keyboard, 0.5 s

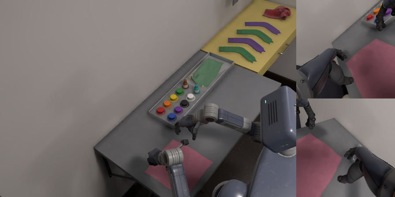R 53 1288 960, -2 100 -4, -84 0 54, 70, tips 15 4 124, 24 89 125, 6 89 125, -10 40 66, -22 39 60. L -77 1289 804, 3 100 4, 69 1 -72, 70, tips 15 -4 124, 24 -89 125, 7 -89 125, -10 -40 66, -22 -39 59. Base. Camera 2207, -8 72 69, 99 11 0

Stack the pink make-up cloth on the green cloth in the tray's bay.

B -5 24 0.0
